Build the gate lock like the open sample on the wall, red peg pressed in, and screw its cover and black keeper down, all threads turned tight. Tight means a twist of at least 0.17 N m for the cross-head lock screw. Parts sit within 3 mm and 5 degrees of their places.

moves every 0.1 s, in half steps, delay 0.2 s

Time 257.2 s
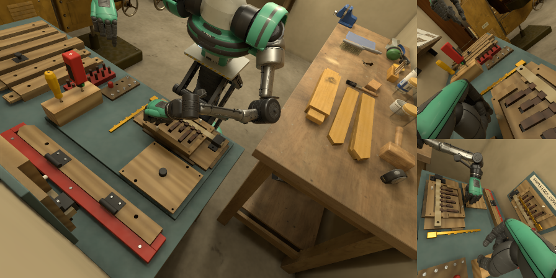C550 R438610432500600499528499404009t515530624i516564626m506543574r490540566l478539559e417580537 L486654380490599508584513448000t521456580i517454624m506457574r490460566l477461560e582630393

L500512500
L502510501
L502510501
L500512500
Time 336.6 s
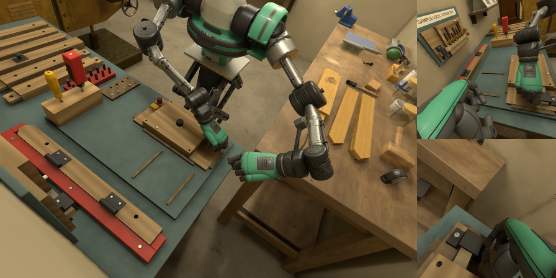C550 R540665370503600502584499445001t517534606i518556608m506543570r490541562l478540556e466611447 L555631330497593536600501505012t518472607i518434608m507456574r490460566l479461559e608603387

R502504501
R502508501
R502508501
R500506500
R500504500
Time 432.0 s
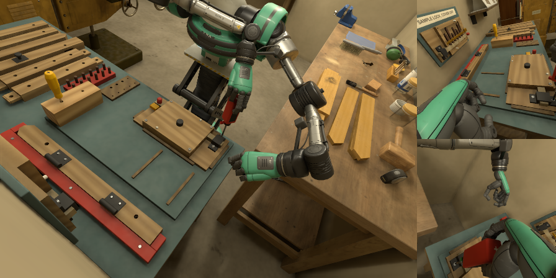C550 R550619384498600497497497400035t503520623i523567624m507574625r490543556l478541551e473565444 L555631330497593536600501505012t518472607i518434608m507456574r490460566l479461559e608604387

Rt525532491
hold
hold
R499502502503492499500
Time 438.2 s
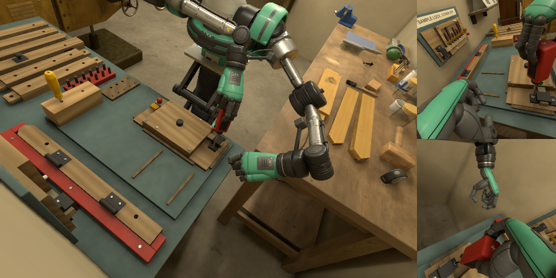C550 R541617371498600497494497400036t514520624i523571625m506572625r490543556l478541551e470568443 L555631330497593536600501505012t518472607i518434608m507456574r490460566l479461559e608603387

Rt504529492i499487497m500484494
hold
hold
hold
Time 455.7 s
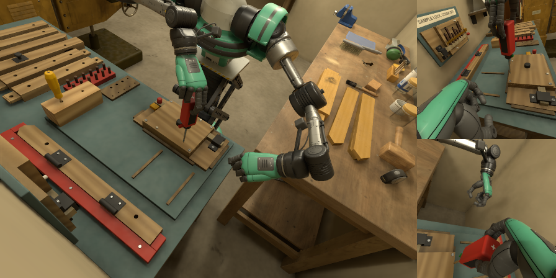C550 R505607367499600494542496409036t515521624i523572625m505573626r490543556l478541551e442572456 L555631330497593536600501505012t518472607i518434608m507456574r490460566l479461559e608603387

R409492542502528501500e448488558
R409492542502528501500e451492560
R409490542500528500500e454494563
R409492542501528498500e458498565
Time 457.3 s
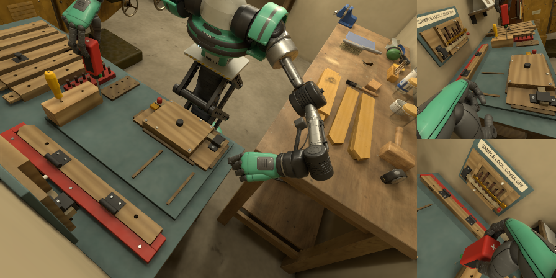C550 R424602403497600496458495409037t514521624i523571625m505573626r490543556l478541551e414573509 L555631330497593536600501505012t518472607i518434608m507456574r490460566l479461559e608603387

R438498530499520502500
R457506521501514503500
R478512510502508501500
R494512504
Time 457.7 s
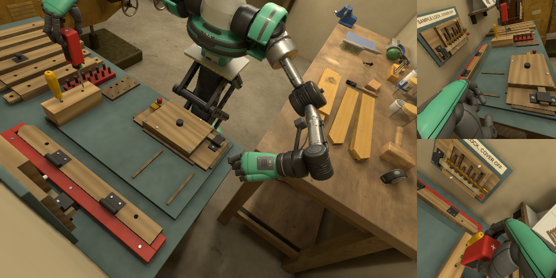C550 R410602410496600496444495417036t514521624i523571625m505573626r490543556l478541551e414574515 L555631330497593536600501505012t518472607i518434608m507456574r490460566l479461559e608603387

R500506500
R502500501
hold
hold
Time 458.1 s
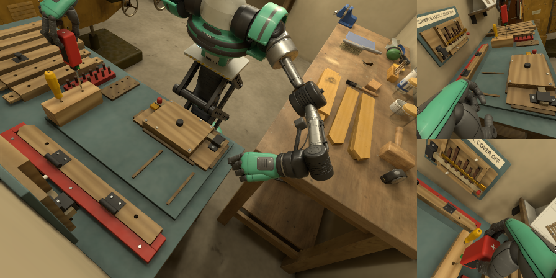C550 R409605410497600497443496418037t514521624i523571625m505573626r490543556l478541551e414575515 L555631330497593536600501505012t518472607i518434608m507456574r490460566l479461559e608603387

hold
hold
R501496498
hold
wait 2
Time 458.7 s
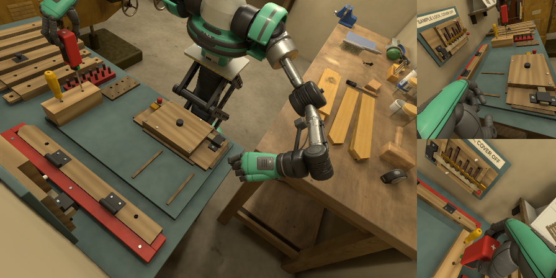C550 R409604410497600497443496418037t514521624i523571625m505573626r490543556l478541551e414575515 L555631330497593536600501505012t518472607i518434608m507456574r490460566l479461559e608603387

R504502500497500501500
R504506500m501483494
R504510502498500499500
R502510501
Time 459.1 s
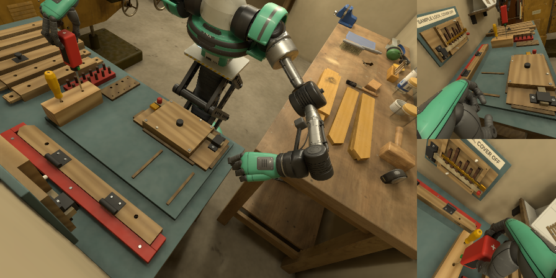C550 R410606410496600496443494418037t514521624i523571625m506573626r490543556l478541551e414575515 L555631330497593536600501505012t518472607i518434608m507456574r490460566l479461559e608603387

R500508500
R499504502
R501502503
hold
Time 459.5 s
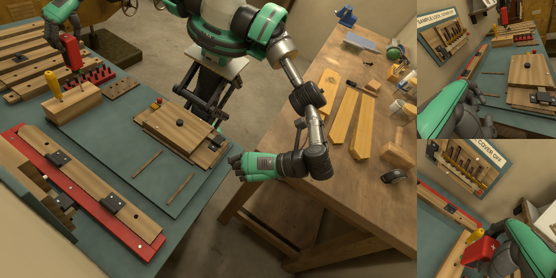C550 R410608410497600495443494418036t513521624i523571625m507573626r490543556l478541551e414576516 L555631330497593536600501505012t518472607i518434608m507456574r490460566l479461559e608603387

hold
hold
R500510500t503529491
R502526501
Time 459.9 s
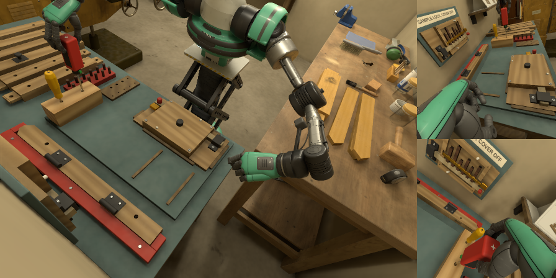C550 R410608410497600495443494418036t513521624i523571625m507573626r490543556l478541551e414576516 L555631330497593536600501505012t518472607i518434608m507456574r490460566l479461559e608603387

R502540501
R502546501
R502542501
R499532502
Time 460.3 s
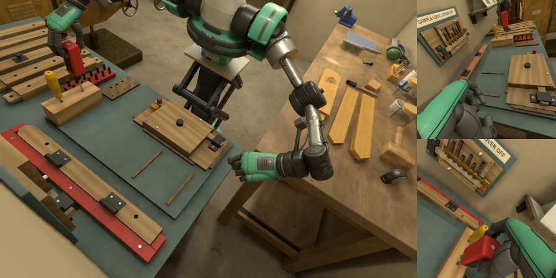C550 R410618410497600496443494418037t514521624i523571625m507573625r490543556l478541551e414579517 L555631330497593536600501505012t518472607i518434608m507456574r490460566l479461559e608603387

R499518502
R501510503e500496504
R502502501
hold
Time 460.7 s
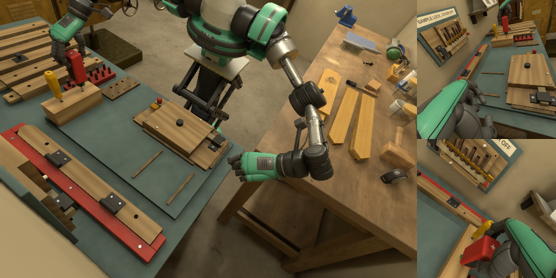C550 R410622410497600495443494418037t514521624i523571625m507573625r490543556l478541551e414580517 L555631330497593536600501505012t518472607i518434608m507456574r490460566l479461559e608603387

hold
hold
R500500500t502515497i499493499m499491498
Rt500500501i500499500m500499500
Rt500499500i500501500m500501500
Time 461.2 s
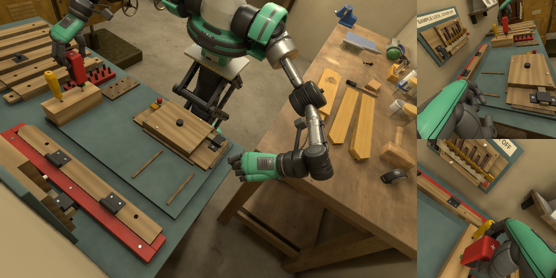C550 R410622410497600495443494418037t514520624i523571625m507573626r490543556l478541551e414580517 L555631330497593536600501505012t518472607i518434608m507456574r490460566l479461559e608603387

Rt500499500i500502500m500502500
Rt500500499i500503500m500502500
Rt500499500i500503500m500503500
Rt500493500i500508500m500507500r500499502l500500502
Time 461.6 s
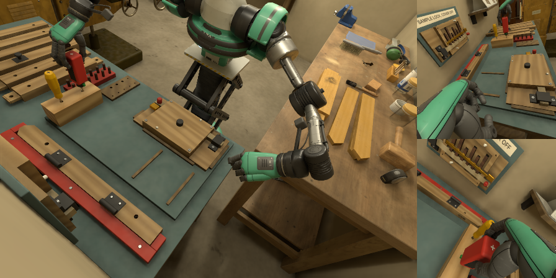C550 R410622410496600495443494418042t514518624i523574626m507576626r490543556l478541551e414580517 L555631330497593536600501505012t518472607i518434608m507456574r490460566l479461559e608603387

Rt500490500i500511500m500511500r500497504l500499503
Rm500507500r500498506l501498506
Rt501496500r500499503
Rr500500502l500500503
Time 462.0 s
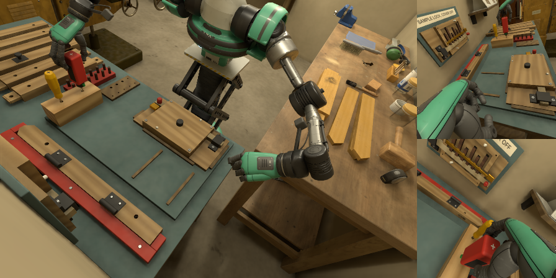C550 R410622410496600495443494418061t514509625i523584626m507585626r490540560l478540554e414580517 L555631330497593536600501505012t518472607i518434608m507456574r490460566l479461559e608603387

Rr500500502l500500502
hold
Rr500500502
Rt500501500r500500502l501500501
Rr500500502
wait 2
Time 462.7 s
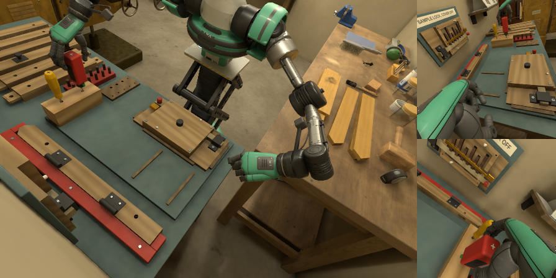C550 R410622410497600495443494418062t515508625i523585626m507585626r490540566l479539559e414580517 L555631330497593536600501505012t518472607i518434608m507456574r490460566l479461559e608603387

R502492501
R502482501
R500472500
R498464499
R500456500
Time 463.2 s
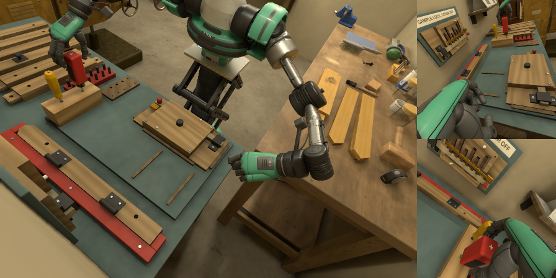C550 R410619410496600495443494418062t515508625i523585626m507585626r490540566l479539559e414579517 L555631330497593536600501505012t518472607i518434608m507456574r490460566l479461559e608603387

R500450500
R500448500
R500456500
R500468500
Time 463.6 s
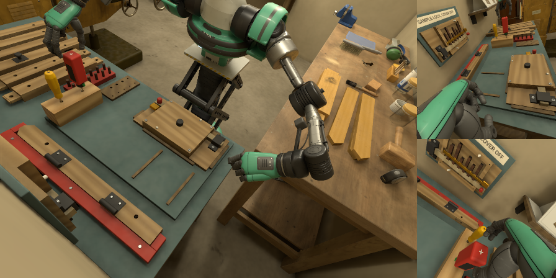C550 R410608410497600495443494418062t515508625i523585626m507585626r490540566l479539559e414577516 L555631330497593536600501505012t518472607i518434608m507456574r490460566l479461559e608603387

R500486500
hold
hold
hold
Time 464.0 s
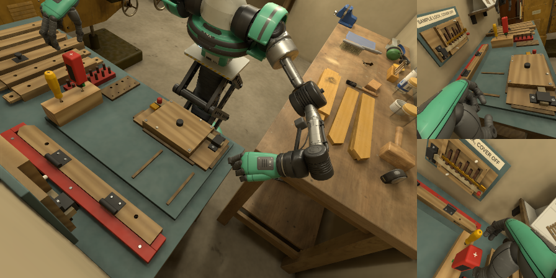C550 R410605410497600495443494418062t515508625i523585626m507585626r490540566l479539559e414576515 L555631330497593536600501505012t518472607i518434608m507456574r490460566l479461559e608603387

hold
hold
hold
hold
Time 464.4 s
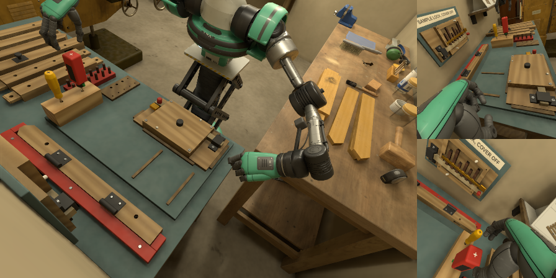C550 R410605410497600495443494418062t515508625i523585626m507585626r490540566l479539559e414576515 L555631330497593536600501505012t518472607i518434608m507456574r490460566l479461559e608603387

hold
hold
hold
hold
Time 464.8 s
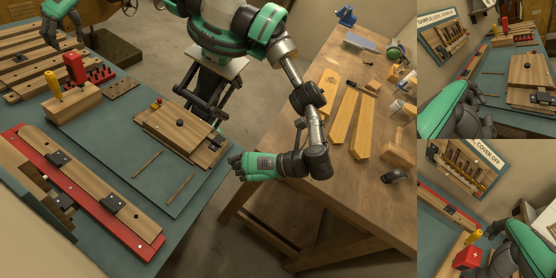C550 R410605410497600495443494418062t515508625i523585626m507585626r490540566l479539559e414576515 L555631330497593536600501505012t518472607i518434608m507456574r490460566l479461559e608603387

done
